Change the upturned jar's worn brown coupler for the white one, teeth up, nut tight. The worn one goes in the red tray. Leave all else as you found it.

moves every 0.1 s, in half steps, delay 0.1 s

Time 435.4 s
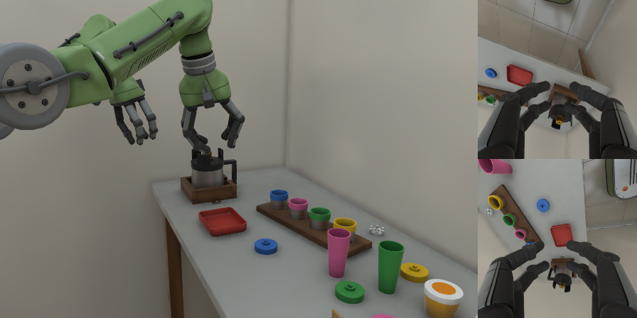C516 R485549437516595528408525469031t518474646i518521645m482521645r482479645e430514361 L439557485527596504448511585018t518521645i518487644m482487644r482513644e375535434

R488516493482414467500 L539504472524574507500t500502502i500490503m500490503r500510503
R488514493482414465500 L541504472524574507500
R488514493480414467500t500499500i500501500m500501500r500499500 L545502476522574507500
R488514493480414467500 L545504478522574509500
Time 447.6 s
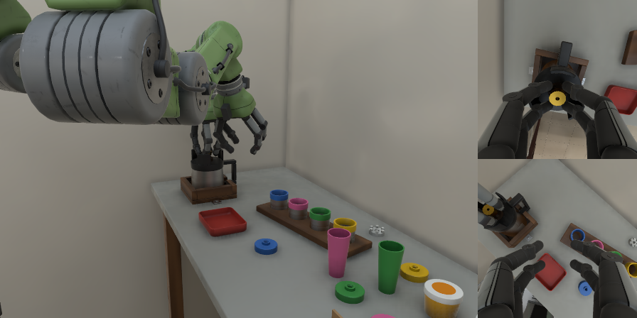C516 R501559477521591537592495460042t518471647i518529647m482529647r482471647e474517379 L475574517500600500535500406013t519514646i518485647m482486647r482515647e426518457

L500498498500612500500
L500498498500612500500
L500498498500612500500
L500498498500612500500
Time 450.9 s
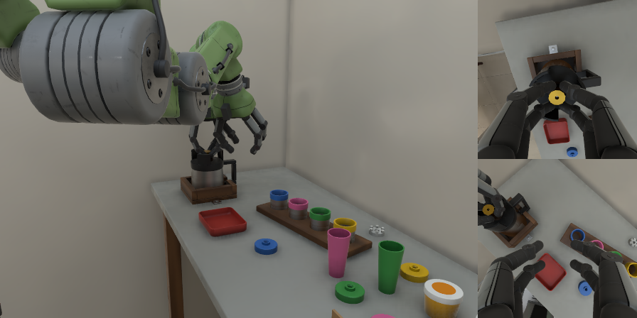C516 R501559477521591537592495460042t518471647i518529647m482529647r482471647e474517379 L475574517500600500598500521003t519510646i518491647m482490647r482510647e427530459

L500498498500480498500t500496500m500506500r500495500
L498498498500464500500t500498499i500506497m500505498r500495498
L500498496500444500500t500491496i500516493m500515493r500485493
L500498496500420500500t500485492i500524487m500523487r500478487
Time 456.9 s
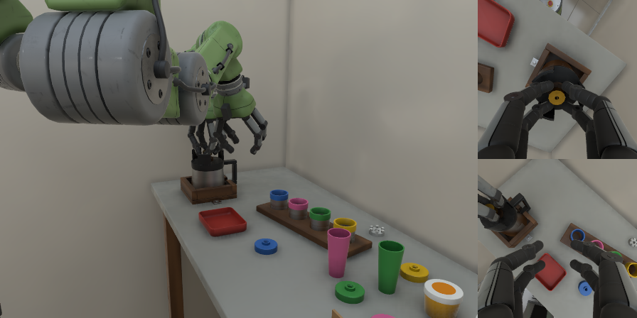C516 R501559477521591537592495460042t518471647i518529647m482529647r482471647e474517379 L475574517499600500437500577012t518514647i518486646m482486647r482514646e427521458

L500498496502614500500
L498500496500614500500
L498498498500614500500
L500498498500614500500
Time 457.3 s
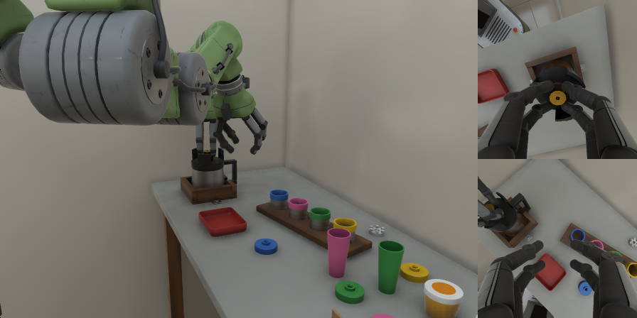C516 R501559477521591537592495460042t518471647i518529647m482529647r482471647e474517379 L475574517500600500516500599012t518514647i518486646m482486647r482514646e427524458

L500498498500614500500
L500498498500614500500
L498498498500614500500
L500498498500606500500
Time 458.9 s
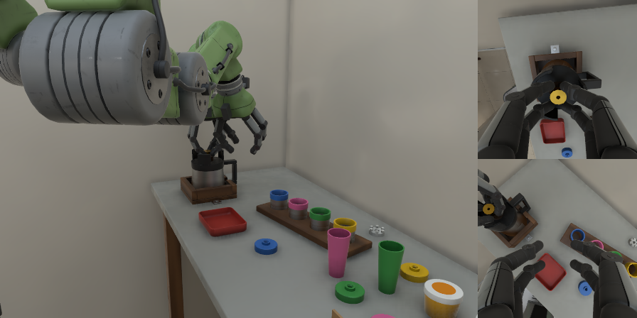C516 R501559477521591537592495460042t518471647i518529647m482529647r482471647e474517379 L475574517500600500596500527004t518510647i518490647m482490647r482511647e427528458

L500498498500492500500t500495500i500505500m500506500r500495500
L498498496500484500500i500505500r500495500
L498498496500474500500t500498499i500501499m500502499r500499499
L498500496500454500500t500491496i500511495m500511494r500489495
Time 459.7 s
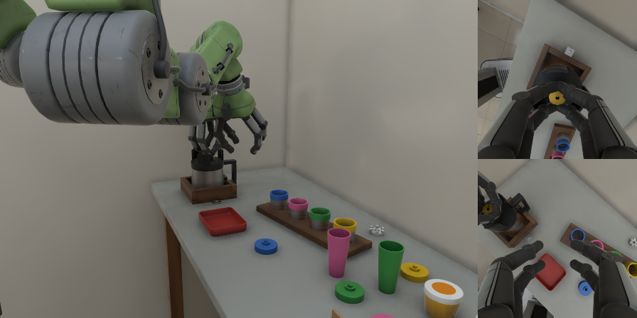C516 R501559477521591537592495460042t518471647i518529647m482529647r482471647e474517379 L475574517500600500552500585000t519504646i518497645m482497645r482503645e427526458

L500496498500384500500t500486493i500517491m500519490r500483491
L500496498500384500500t500485492i500519489m500522487r500481489
L498496498500384500500t499484492i500520489m500523487r500480489
L498496498500386500500t499484491i500521488
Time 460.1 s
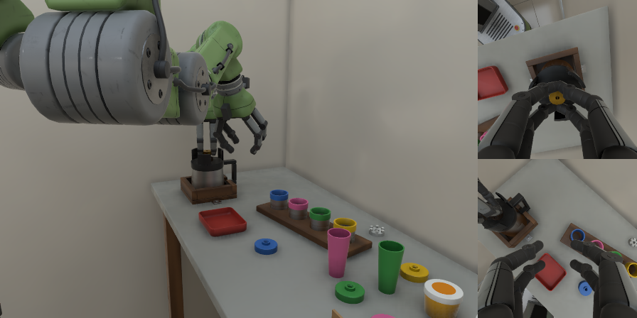C516 R501559477521591537592495460042t518471647i518529647m482529647r482471647e474517379 L475574517500600500470500595000t519504646i518497645m482496646r482503645e427523458

L500496498500386500500
L500498498500384500500
L500498498500384500500
L498498498500384500500
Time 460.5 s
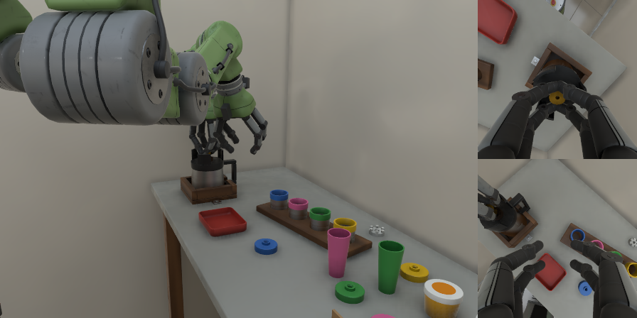C516 R501559477521591537592495460042t518471647i518529647m482529647r482471647e474517379 L475574517500600500408500540000t519504646i518497645m482496646r482503645e426519457

L500498498500386500500
L500496498500386500500
L500498498500384500500
L498498498500384500500
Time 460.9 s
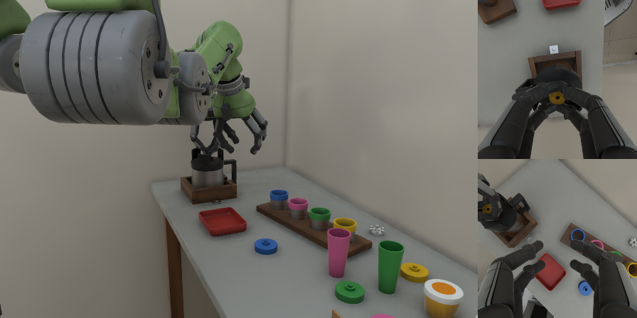C516 R501559477521591537592495460042t518471647i518529647m482529647r482471647e474517379 L475574517500600500409500458000t519504646i518497645m482496646r482503645e426515457

L498498498500384500500
L498498498500384500500
L498498498500386500500
L500498498500386500500
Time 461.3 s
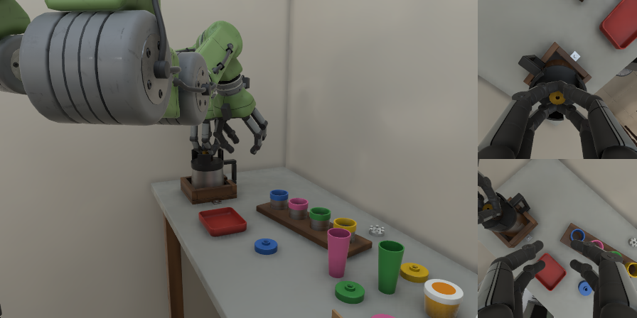C516 R501559477521591537592495460042t518471647i518529647m482529647r482471647e474517379 L475574517500600500472500404000t519504646i518497645m482496646r482503645e426511457

L500496498500384500500
L500496498500384500500
L500498498500384500500
L498498498500386500500
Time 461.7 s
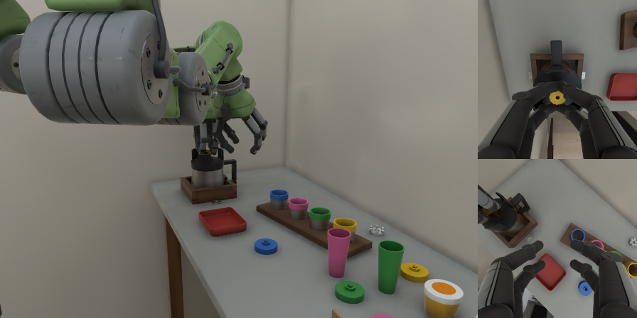C516 R501559477521591537592495460042t518471647i518529647m482529647r482471647e474517379 L475574517500600499554499416000t519504646i518497645m482497646r482503645e426506457

L498498496502386500500
L500498498502384500500
L500498498500392500500
L500496498500432500500
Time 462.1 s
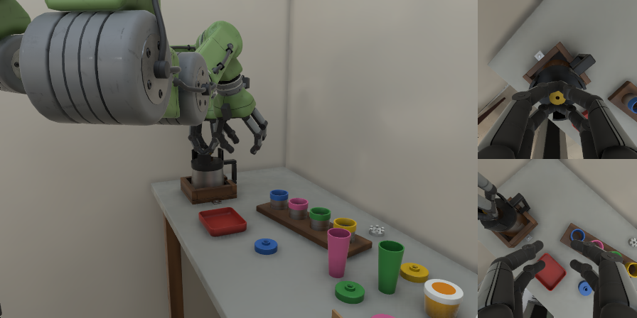C516 R501559477521591537592495460042t518471647i518529647m482529647r482471647e474517379 L475574517500600500599500483000t519504646i518497645m482496646r482503645e426502457

hold
L500498498500496500500
Lt499486493i500517491m500519489r500483491
hold
hold
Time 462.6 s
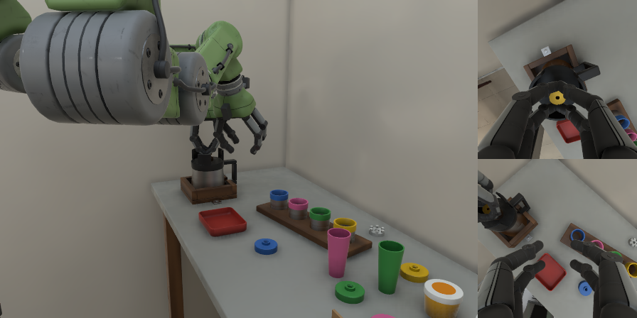C516 R501559477521591537592495460042t518471647i518529647m482529647r482471647e474517379 L475574517500600500600500494000t519504646i518497645m482496646r482503645e426502457

hold
L498496496
Lt499488494i500514493m500516492r500486493
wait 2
Re500498502 L500496496500502500500t499490495i500513494m500514493r500488494e502508502
Re500496502 L500496496500506500500t499498497i500503497m500505496r500497497e502514502
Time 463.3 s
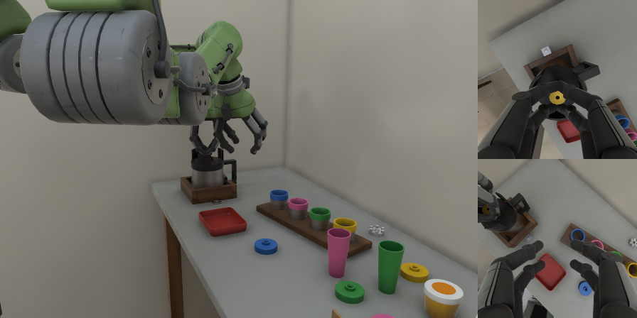C516 R501559477521591537592495460042t518471647i518529647m482529647r482471647e474517379 L475573517500600500600500494000t519504646i518497645m482496646r482503645e426502457

L500496496500514500500t499507500i500493501m500494500r500507501
L500496498500526500500t500510501i500489502m500489501r500511502
L498496498500546500500t500511501i500488502m500487501r500511502
L498498496500568500500i500490501m500489501r500509501
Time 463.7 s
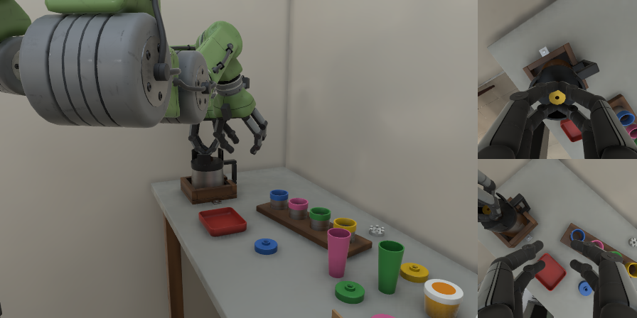C516 R501559477521591537592495460042t518471647i518529647m482529647r482471647e474516379 L475573517500600500598500479005t519511646i518490646m482491646r482510646e426504457

L498500496500590500500t500502500i500496500m500495500r500503500
L500500498500606500500i500499500m500500501
L500498498500612500500t500499500i500502500m500502500r500499500
L500498498500614500500
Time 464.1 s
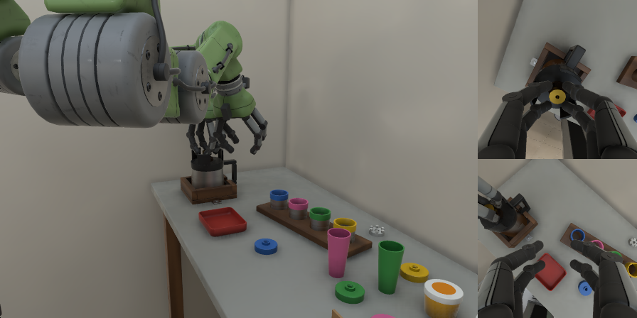C516 R501559477521591537592495460042t518471647i518529647m482529647r482471647e474516379 L475573517500600500562500422014t519515646i518484646m482484647r482515646e426507457

L498498498500614500500r500499500
L498500496500614498500m500501500
L500498496500614498500
L500498498500616500500
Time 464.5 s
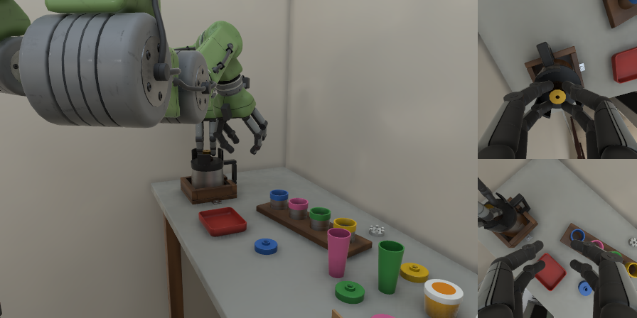C516 R501559477521591537592495460042t518471647i518529647m482529647r482471647e474516379 L475573517500600499483500401012t519514646i518486646m482485647r482514646e426511457

L500498498502616500500
L500500498500614500500
L498498498500614500500
L500496498500614500500
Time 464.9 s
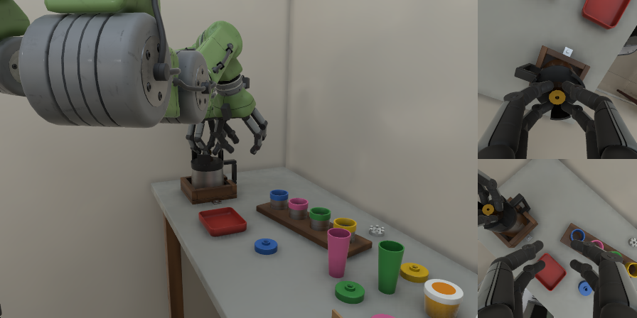C516 R501559477521591537592495460042t518471647i518529647m482529647r482471647e474516379 L475573517500600500415500448012t519514646i518486646m482486647r482514646e426514457

L498500496500614500500
L500498498500614500500
L498498498502614500500
L500498498502614500500
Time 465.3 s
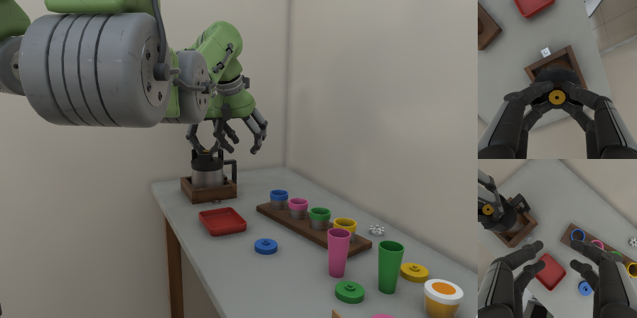C516 R501559477521591537592495460042t518471647i518529647m482529647r482471647e474516379 L475573517500600500404500530012t519514646i518486646m482486647r482514646e426517457

L500500496500616500500
L500498498500616500500
L498498498500614500500
L500498498500614500500
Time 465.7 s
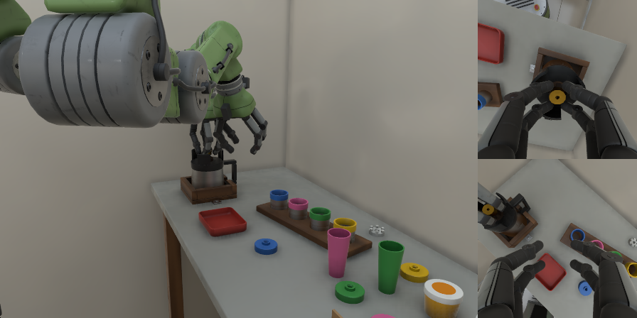C516 R501559477521591537592495460042t518471647i518529647m482529647r482471647e474517379 L475573517500600500459500591012t519514646i518486646m482486647r482514646e426520457

L500498498502614500500
L500498496502614500500
L498498496500614500500
L500498498500614500500
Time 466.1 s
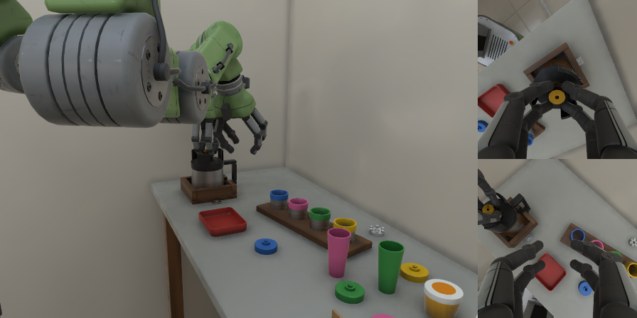C516 R501559477521591537592495460042t518471647i518529647m482529647r482471647e474516379 L475573517500600500542500591012t519514646i518486646m482486647r482514646e426523457

L500498498500614500500
L500498496500608500500
L498498498502568500500
L500498498502524500500
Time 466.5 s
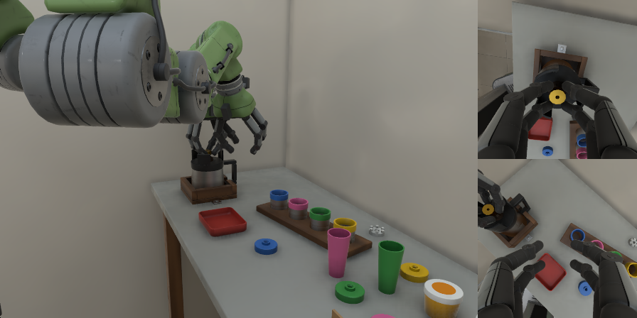C516 R501559477521591537592495460042t518471647i518529647m482529647r482471647e474516379 L475573517500600500594500535012t519514646i518486646m482486647r482514646e427525458

L500498496500504500500
hold
L498498498
hold
hold
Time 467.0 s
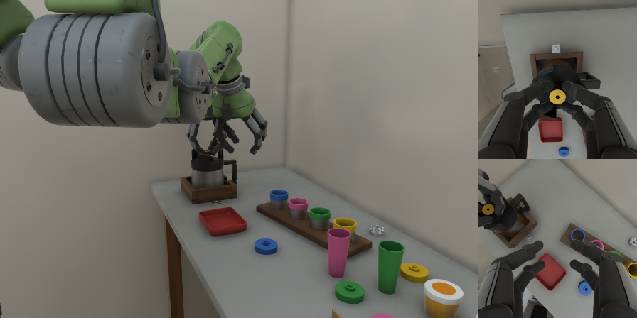C516 R501559477521591537592495460042t518471647i518529647m482529647r482471647e474516379 L475573517500600500595500530012t519514646i518486646m482486647r482514646e427525458

Lt500496500i500505500m500505500r500496500
L500498498500498500500
L500498498500494500500t500496500i500505500m500505500r500496500
L500500500500492500500t500496500i500505500m500505500r500495500
L500500500500484500500t500496500i500505500m500503500
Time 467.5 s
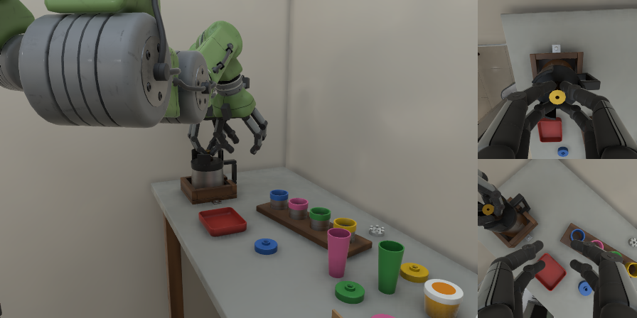C516 R501559477521591537592495460042t518471647i518529647m482529647r482471647e474516379 L475573517500600500594500533003t519510646i518491647m482490647r482510646e427525458

L500498498500474500500t500496500i500505500m500500499r500495500
L500500498500454500500t500499500i500502500m500503499r500499500
L500500500500432500500t500495497i500510495m500512495r500491496
L498500498500410500500t500488494i500519490m500521491r500483491
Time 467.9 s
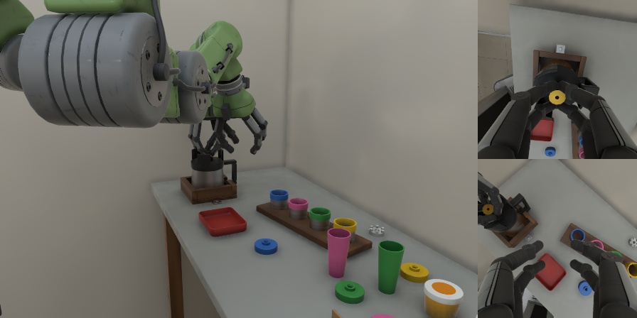C516 R501559477521591537592495460042t518471647i518529647m482529647r482471647e474516379 L475574517500600500582500557000t519507647i518494647m482491647r482507647e427523458

L500498498502394500500t500483491i500525485m500526486r500477486
L500496498502386500500r500477487
L500496498500384500500
L498496498500384500500i500521488r500478488
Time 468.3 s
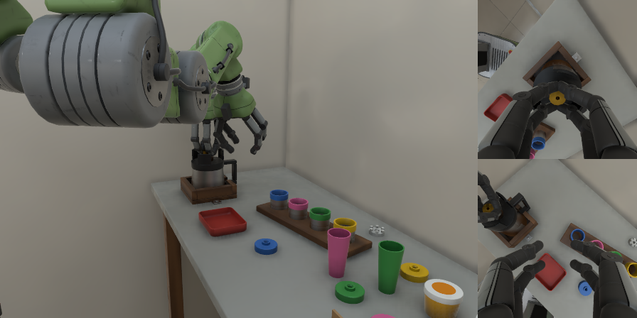C516 R501559477521591537592495460042t518471647i518529647m482529647r482471647e474517379 L475574517500600500518500598000t519505645i518498645m482495646r482505645e426520457

L498496498500384500500
L500498498500384500500
L500496498500384500500
L500496498500384500500e502488504
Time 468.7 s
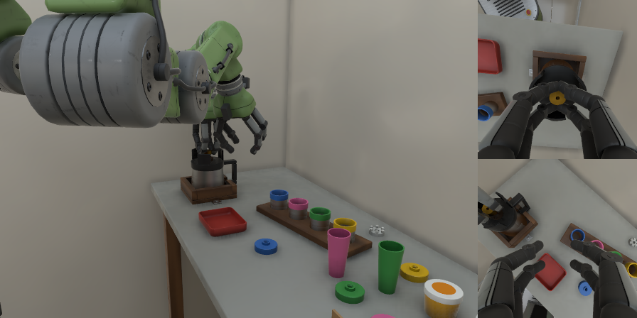C516 R501559477521591537592495460042t518471647i518529647m482529647r482471647e474516379 L475574517500600500438500578000t519505645i518498645m482495646r482505645e426516457

L498498498500384500500
L498498498500384500500
L498496498500384500500
L500496498500384500500
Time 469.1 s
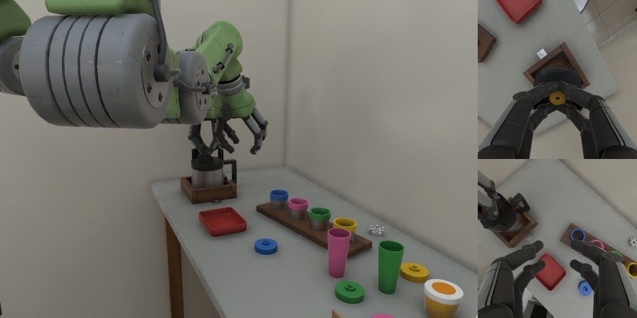C516 R501559477521591537592495460042t518471647i518529647m482529647r482471647e474517379 L475574517500600500400500504000t519505645i518498645m482495646r482505645e426513457

L500496498500384500500
L500496498500384500500
L498498498500384500500
Re500498502 L498498498502384500500e500500500
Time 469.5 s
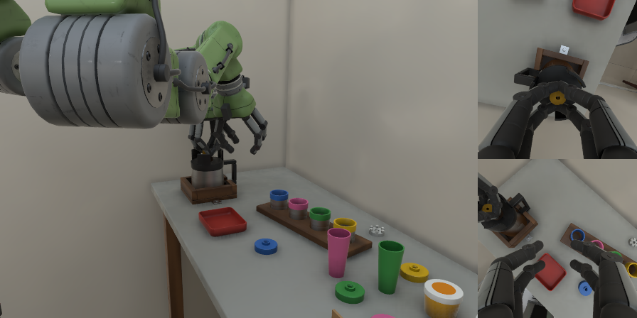C516 R501559477521591537592495460042t518471647i518529647m482529647r482471647e474517379 L475574517500600499432499427000t519505645i518498645m482496645r482503645e426509457

L500496498502386500500
L500496496500386500500
L500496498500384500500
L500498498500384500500
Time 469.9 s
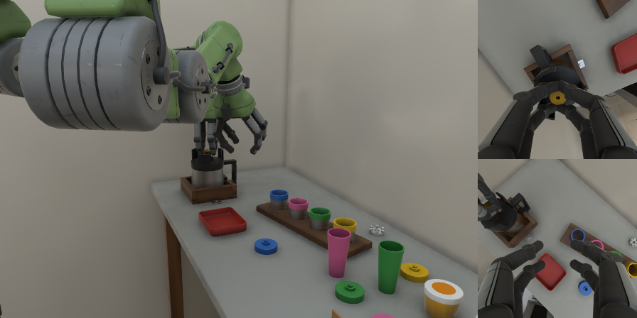C516 R501559477521591537592495460042t518471647i518529647m482529647r482471647e474516379 L475574517500600500510500400000t519505645i518498645m482496645r482503645e426507457

L498498498500384500500
L498498498500384500500
L500498498502384500500
L500498498502384500500
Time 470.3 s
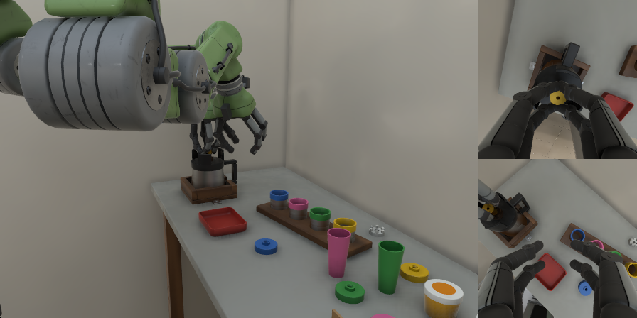C516 R501559477521591537592495460042t518471647i518529647m482529647r482471647e474516379 L475573517500600500582500442000t519505646i518498645m482496645r482503645e426503457

L500498496500392500500
L498498498500432500500
L500498498500474500500
Lt499487494i500517490m500519490r500483491
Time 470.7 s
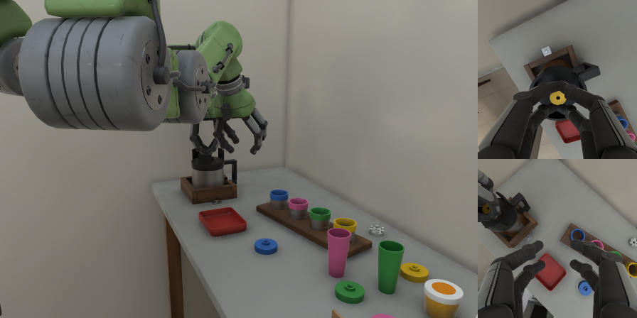C516 R501559477521591537592495460042t518471647i518529647m482529647r482471647e474516379 L475573517500600500600500501000t519506646i518498645m482496645r482503645e426503457

Lt499490495i500514492m500515492r500487493
L498498498
Re500498502 L498498498500502500500t499494497i500508495m500509495r500492496e502508502
Re500496502 L498498498500506500500t499502499i500497499m500498499r500503500e502514502
